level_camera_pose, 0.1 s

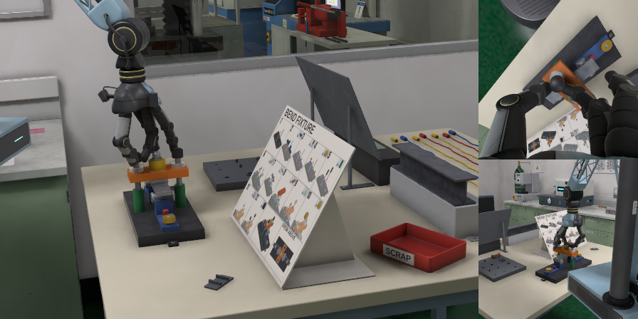R -256 475 1740, 1 100 0, 54 0 84, 15, tips 0 -23 175, 30 94 176, 0 15 176, -30 94 176. Base. Camera 642, -1 27 96, 100 4 0
R436619685501600500554500584015t500500500i500500500m500500500r500500500 B500500500

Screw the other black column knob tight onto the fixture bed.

R434618686499600500554501584015i500501500m500501500
